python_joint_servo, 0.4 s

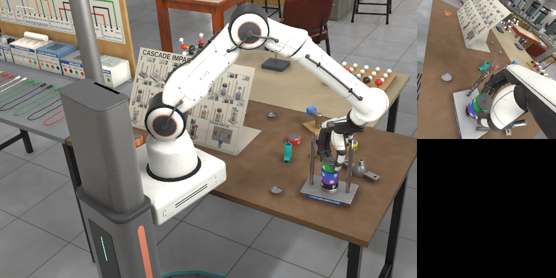R joints 49 37 94 11 82 -151, 467 -307 132, -7 1 -100, 48 88 -3, 48, tips 21 32 177, 34 101 178, 9 101 178, -15 60 79, -31 59 72. Torso joints 572. Base. Camera -750 -1041 1083, 58 63 -52, 70 -71 -7
arm.servo_j([0.853, 0.654, 1.647, 0.185, 1.429, -2.632])
arm.gripper.move(0.048)
arm.move_thumb(0.021, 0.032, 0.177)
arm.move_index(0.034, 0.101, 0.178)
arm.move_middle(0.009, 0.101, 0.178)
arm.move_ring(-0.015, 0.060, 0.079)
arm.move_little(-0.031, 0.059, 0.072)
torso.move(0.572)
base.move(0.000, 0.000, 0.000)

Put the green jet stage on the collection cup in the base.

arm.servo_j([0.854, 0.665, 1.649, 0.195, 1.414, -2.636])
arm.gripper.move(0.033)
arm.move_thumb(0.022, 0.045, 0.174)
arm.move_index(0.033, 0.094, 0.177)
arm.move_middle(0.009, 0.094, 0.177)
arm.move_ring(-0.015, 0.061, 0.079)
arm.move_little(-0.030, 0.059, 0.072)
